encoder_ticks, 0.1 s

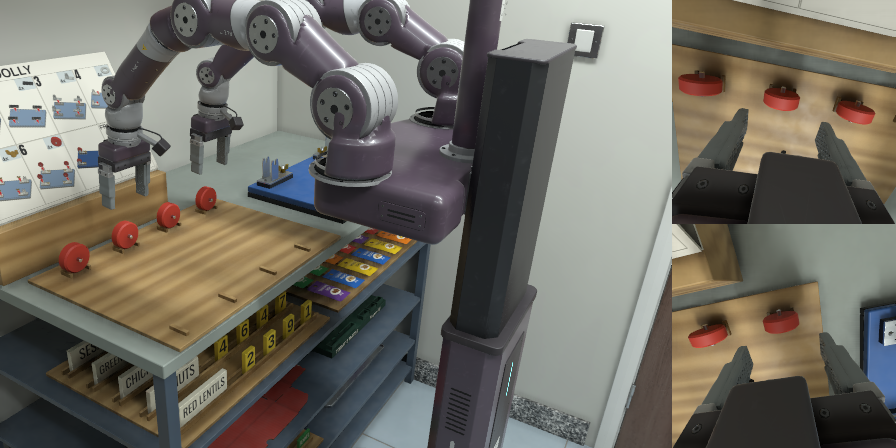R joints -11 59 17 55 -2 43 12, 603 -87 135, 11 0 -99, 0 -100 0, 80. L joints -2 57 20 56 0 41 3, 605 172 134, 10 0 -99, 1 -100 0, 80. Torso joints 860. Base. Camera -365 983 634, 45 -79 -42, -86 -51 5
1923,2716,2243,2677,2028,2533,2190,80,2026,2692,2270,2689,2043,2519,2079,80,860,0,0,2048

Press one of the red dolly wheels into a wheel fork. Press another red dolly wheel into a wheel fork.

1922,2726,2241,2669,2028,2532,2190,80,2027,2699,2270,2684,2044,2517,2078,80,860,0,0,2048
